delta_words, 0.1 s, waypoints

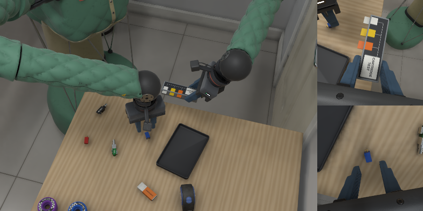R -25 1117 689, 0 100 0, -95 0 -32, 35. L 116 1049 771, -52 84 16, 29 0 96, 35. Camera 1168, 1 82 57, 100 -1 0

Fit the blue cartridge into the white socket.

R right 1 tipaway 0 L right 15 up 4 near 2 tipaway 0 close 10
